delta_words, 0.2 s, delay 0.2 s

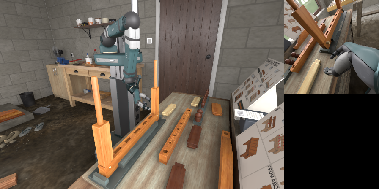R 44 359 781, 87 48 -15, -35 37 -86, 25, tips 15 19 124, 15 74 125, 6 44 75. Base. Camera 1199, -1 34 94, 100 2 0

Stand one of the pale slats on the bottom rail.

R right 31 down 8 away 59 tipnear 12 ccw 27 tipleft 21 open 1t500500500i500500500m500500500 B500500500
